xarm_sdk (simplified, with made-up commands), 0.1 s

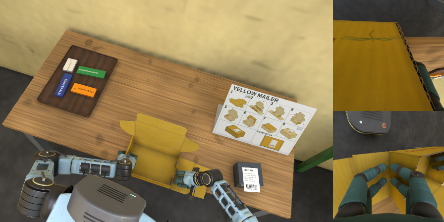R 366 -182 840, -1 52 -85, -1 85 52, 6, tips 19 -11 131, 19 11 131, -19 11 131, -19 -12 131. L 396 89 825, 51 15 -84, -9 99 12, 2, tips 18 13 129, 19 -6 127, -19 -7 130, -19 12 130. Base. Camera 20 -93 2085, 48 6 -88, 30 -95 10
right.set_servo_cartesian([366.1, -181.6, 840.0, 148.7, -0.1, -179.1])
right.set_gripper_position(48)
right.move_thumb(18.6, -11.4, 131.0)
right.move_index(18.6, 11.1, 131.1)
right.move_middle(-18.6, 11.5, 130.7)
right.move_ring(-18.6, -11.8, 131.3)
left.set_servo_cartesian([395.9, 89.1, 824.7, 171.6, 31.5, -179.1])
left.set_gripper_position(17)
left.move_thumb(18.4, 12.7, 129.3)
left.move_index(18.6, -5.7, 126.7)
left.move_middle(-18.6, -6.6, 129.8)
left.move_ring(-18.6, 12.3, 129.7)
base.move(0.0, 0.0, 0.0)

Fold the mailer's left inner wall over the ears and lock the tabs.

right.set_servo_cartesian([374.4, -142.1, 840.8, 154.7, 0.1, -179.1])
right.set_gripper_position(49)
right.move_index(18.6, 11.4, 131.2)
right.move_middle(-18.6, 11.6, 130.7)
right.move_ring(-18.6, -10.9, 130.8)
left.set_servo_cartesian([395.9, 89.3, 824.5, 171.4, 31.6, -179.3])
left.set_gripper_position(0)
left.move_thumb(18.5, -11.1, 116.3)
left.move_index(18.6, 26.1, 100.8)
left.move_middle(-18.6, 29.5, 100.8)
left.move_ring(-18.6, -26.6, 99.7)
base.move(-0.1, 0.0, 0.0)
